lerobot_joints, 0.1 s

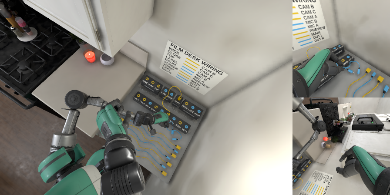R joints 152 -3 -50 44 102 -87 -53, 407 134 583, 70 25 -67, -32 95 1, 10, tips 15 29 125, 15 65 125, 6 44 74, -10 40 66, -21 39 60. L joints 123 43 -105 105 66 -37 84, 611 7 138, 14 -54 -83, -98 6 -20, 0, tips 9 -42 125, 18 -46 124, 6 -45 63, -10 -43 56, -22 -42 51. Torso joints 169. Base. Camera 355 17 1028, 29 22 -93, 77 -63 8
{"right_j1.pos": 151.6, "right_j2.pos": -3.4, "right_j3.pos": -49.8, "right_j4.pos": 43.8, "right_j5.pos": 102.3, "right_j6.pos": -87.2, "right_j7.pos": -53.1, "right_grip.pos": 10, "right_thumb_x.pos": 14.7, "right_thumb_y.pos": 29.4, "right_thumb_z.pos": 124.7, "right_index_x.pos": 15.2, "right_index_y.pos": 64.6, "right_index_z.pos": 125.4, "right_middle_x.pos": 6.3, "right_middle_y.pos": 44.0, "right_middle_z.pos": 74.2, "right_ring_x.pos": -9.7, "right_ring_y.pos": 40.2, "right_ring_z.pos": 65.8, "right_little_x.pos": -21.3, "right_little_y.pos": 39.4, "right_little_z.pos": 59.7, "left_j1.pos": 122.9, "left_j2.pos": 43.0, "left_j3.pos": -105.1, "left_j4.pos": 105.3, "left_j5.pos": 66.2, "left_j6.pos": -37.0, "left_j7.pos": 84.4, "left_grip.pos": 0, "left_thumb_x.pos": 8.9, "left_thumb_y.pos": -42.3, "left_thumb_z.pos": 124.8, "left_index_x.pos": 17.5, "left_index_y.pos": -45.8, "left_index_z.pos": 123.9, "left_middle_x.pos": 6.2, "left_middle_y.pos": -45.0, "left_middle_z.pos": 63.0, "left_ring_x.pos": -10.4, "left_ring_y.pos": -42.7, "left_ring_z.pos": 55.9, "left_little_x.pos": -22.0, "left_little_y.pos": -41.7, "left_little_z.pos": 51.0, "t1.pos": 169.2, "forward.pos": 0.0, "left.pos": 0.0, "turn_left.pos": 0.0}

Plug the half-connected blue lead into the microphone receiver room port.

{"right_j1.pos": 151.7, "right_j2.pos": -3.4, "right_j3.pos": -49.8, "right_j4.pos": 43.7, "right_j5.pos": 102.3, "right_j6.pos": -87.2, "right_j7.pos": -53.1, "right_grip.pos": 10, "right_thumb_x.pos": 14.7, "right_thumb_y.pos": 29.4, "right_thumb_z.pos": 124.7, "right_index_x.pos": 14.3, "right_index_y.pos": 64.2, "right_index_z.pos": 125.3, "right_middle_x.pos": 6.3, "right_middle_y.pos": 43.6, "right_middle_z.pos": 73.4, "right_ring_x.pos": -9.8, "right_ring_y.pos": 40.5, "right_ring_z.pos": 65.6, "right_little_x.pos": -21.1, "right_little_y.pos": 39.5, "right_little_z.pos": 59.7, "left_j1.pos": 121.8, "left_j2.pos": 45.9, "left_j3.pos": -105.6, "left_j4.pos": 108.5, "left_j5.pos": 61.4, "left_j6.pos": -38.5, "left_j7.pos": 88.6, "left_grip.pos": 0, "left_thumb_x.pos": 16.8, "left_thumb_y.pos": -63.3, "left_thumb_z.pos": 117.3, "left_index_x.pos": 20.0, "left_index_y.pos": -30.7, "left_index_z.pos": 116.3, "left_middle_x.pos": 6.2, "left_middle_y.pos": -45.0, "left_middle_z.pos": 63.0, "left_ring_x.pos": -10.1, "left_ring_y.pos": -42.4, "left_ring_z.pos": 56.1, "left_little_x.pos": -21.5, "left_little_y.pos": -41.6, "left_little_z.pos": 51.1, "t1.pos": 169.1, "forward.pos": 0.0, "left.pos": 0.0, "turn_left.pos": 0.0}
